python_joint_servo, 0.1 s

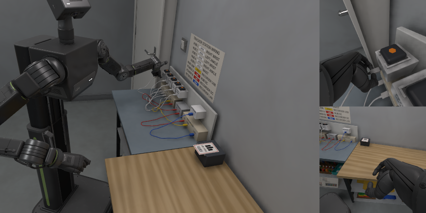R joints -49 38 45 131 94 -69 -9, 271 -320 181, -13 51 -85, 97 26 1, 11, tips 14 22 91, 15 56 91, 5 36 62, -8 34 55, -18 33 50. L joints 8 44 45 62 -3 -70 86, 318 790 119, 41 18 -90, 57 -82 10, 1, tips 13 -29 90, 16 -47 91, 6 -38 53, -8 -35 47, -18 -35 43. Torso joints 781. Base. Camera 669 -906 843, -17 85 -49, 96 25 10
right.servo_j([-0.848, 0.670, 0.783, 2.279, 1.641, -1.205, -0.161])
right.gripper.move(0.011)
right.move_thumb(0.014, 0.022, 0.091)
right.move_index(0.015, 0.056, 0.091)
right.move_middle(0.005, 0.036, 0.062)
right.move_ring(-0.008, 0.034, 0.055)
right.move_little(-0.018, 0.033, 0.050)
left.servo_j([0.144, 0.760, 0.778, 1.080, -0.045, -1.219, 1.493])
left.gripper.move(0.001)
left.move_thumb(0.013, -0.029, 0.090)
left.move_index(0.016, -0.047, 0.091)
left.move_middle(0.006, -0.038, 0.053)
left.move_ring(-0.008, -0.035, 0.047)
left.move_little(-0.018, -0.035, 0.043)
torso.move(0.781)
base.move(0.000, 0.000, 0.000)

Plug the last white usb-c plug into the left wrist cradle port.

right.servo_j([-0.847, 0.672, 0.781, 2.279, 1.639, -1.204, -0.158])
right.move_ring(-0.008, 0.034, 0.056)
right.move_little(-0.017, 0.033, 0.049)
left.servo_j([0.212, 0.788, 0.751, 1.005, -0.053, -1.247, 1.514])
left.gripper.move(0.000)
left.move_thumb(0.019, -0.054, 0.071)
left.move_index(0.021, -0.025, 0.073)
left.move_middle(0.006, -0.037, 0.053)
left.move_ring(-0.008, -0.036, 0.046)
left.move_little(-0.018, -0.034, 0.043)
